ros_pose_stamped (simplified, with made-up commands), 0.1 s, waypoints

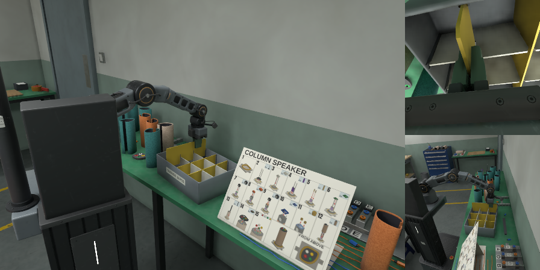R 174 -599 141, 0 1 -100, -99 -12 0, 2. Base. Camera -964 79 707, 79 -49 -36, -52 -85 2
pose: {position: {x: 0.1741, y: -0.5991, z: 0.1414}, orientation: {x: -0.749, y: 0.663, z: 0.004, w: 0.002}}
gripper: {position: 0.0024}
base: {forward: 0.0000, left: 0.0000, turn_left: 0.000}

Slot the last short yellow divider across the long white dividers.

pose: {position: {x: 0.1748, y: -0.6011, z: 0.0966}, orientation: {x: -0.749, y: 0.662, z: 0.020, w: 0.016}}
gripper: {position: 0.0004}
base: {forward: -0.0005, left: 0.0000, turn_left: 0.000}
